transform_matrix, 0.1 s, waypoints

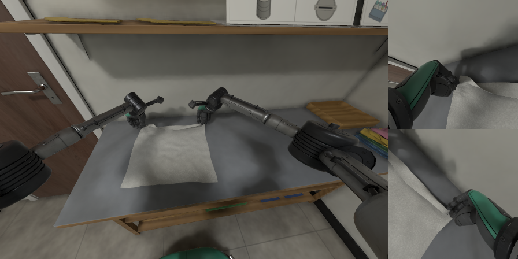R 677 -148 830, -8 -1 -100, 98 18 -8, 0, tips 17 49 120, 29 54 125, 4 53 124, -13 49 121, -27 51 109. L 698 168 829, 1 1 -100, -89 -45 -1, 0, tips 13 -46 122, 23 -49 125, 3 -51 125, -13 -51 121, -27 -52 109. Base. Head -9 34. Camera 152 -13 1281, 72 -12 -68, -15 -99 2
right matrix: -0.181 0.980 -0.082 0.677 0.984 0.181 -0.009 -0.148 0.006 -0.082 -0.997 0.830; gripper: 0.000; thumb: 0.017 0.049 0.120; index: 0.029 0.054 0.125; middle: 0.004 0.053 0.124; ring: -0.013 0.049 0.121; little: -0.027 0.051 0.109
left matrix: 0.448 -0.894 0.008 0.698 -0.894 -0.448 0.013 0.168 -0.007 -0.013 -1.000 0.829; gripper: 0.000; thumb: 0.013 -0.046 0.122; index: 0.023 -0.049 0.125; middle: 0.003 -0.051 0.125; ring: -0.013 -0.051 0.121; little: -0.027 -0.052 0.109
base: 0.000 0.000 0.000
head: -0.151 0.600

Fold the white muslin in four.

right matrix: -0.180 0.980 -0.082 0.677 0.984 0.180 -0.009 -0.148 0.006 -0.082 -0.997 0.830; thumb: 0.019 0.071 0.107; index: 0.019 0.038 0.117; middle: 0.004 0.046 0.121
left matrix: 0.437 -0.900 0.000 0.699 -0.900 -0.437 0.014 0.168 -0.013 -0.006 -1.000 0.829; gripper: 0.001; thumb: 0.012 -0.035 0.123; index: 0.024 -0.060 0.128; middle: 0.002 -0.059 0.127; ring: -0.013 -0.057 0.122; little: -0.028 -0.058 0.110
head: -0.154 0.600
